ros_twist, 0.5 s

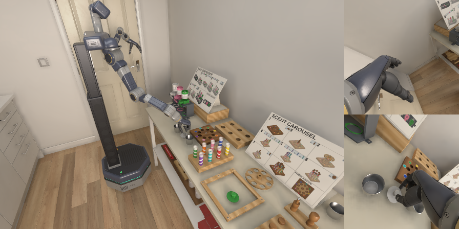R 436 -572 53, 0 0 -100, 100 0 0, 9, tips 15 30 124, 15 64 125, 6 44 74, -10 40 66, -21 39 59. L 352 367 465, 0 0 -100, -100 0 0, 96, tips 15 12 123, 21 -106 124, 4 -106 125, -13 -107 122, -28 -104 102. Base. Camera -32 -1483 803, 33 79 -51, 91 -40 -4

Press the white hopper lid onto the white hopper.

right_twist: {linear: {x: 0.000, y: -0.002, z: -0.001}, angular: {x: 0.00, y: 0.00, z: 0.00}}
right_gripper: {position: 0.021}
right_thumb: {thumb_x: 0.000, thumb_y: -0.010, thumb_z: 0.000}
right_index: {index_x: 0.000, index_y: 0.010, index_z: 0.000}
right_middle: {middle_x: 0.000, middle_y: 0.000, middle_z: 0.000}
right_ring: {ring_x: 0.000, ring_y: 0.000, ring_z: 0.000}
right_little: {little_x: 0.000, little_y: 0.000, little_z: 0.000}
left_twist: {linear: {x: 0.000, y: 0.000, z: 0.000}, angular: {x: 0.00, y: 0.00, z: 0.00}}
left_gripper: {position: 0.096}
left_thumb: {thumb_x: 0.000, thumb_y: 0.000, thumb_z: 0.000}
left_index: {index_x: 0.000, index_y: 0.000, index_z: 0.000}
left_middle: {middle_x: 0.000, middle_y: 0.000, middle_z: 0.000}
left_ring: {ring_x: 0.000, ring_y: 0.000, ring_z: 0.000}
left_little: {little_x: 0.000, little_y: 0.000, little_z: 0.000}
cmd_vel: {linear: {x: 0.000, y: 0.000}, angular: {z: 0.000}}
